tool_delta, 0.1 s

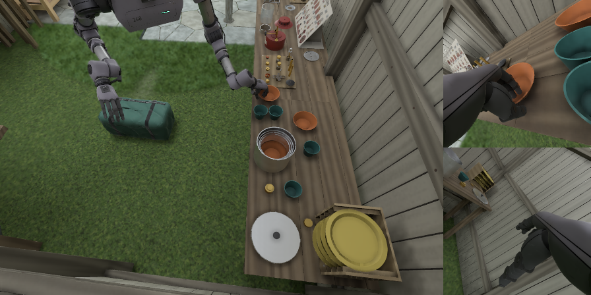R -494 773 636, 4 83 -55, 58 -47 -66, 96, tips 15 -12 123, 26 105 124, 5 106 125, -16 106 122, -40 102 103. L 232 1012 972, 8 100 4, -91 9 -41, 26, tips 15 -26 125, 22 -67 125, 5 -67 125, -11 -40 66, -27 -38 59. Base. Camera 1867, -1 86 51, 100 2 0

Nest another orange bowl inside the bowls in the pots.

R500500500t500500500i500500500m500500500r500500500l500500500 L500500500500500500494t500495500i500503500m500504500r500500499l500500499
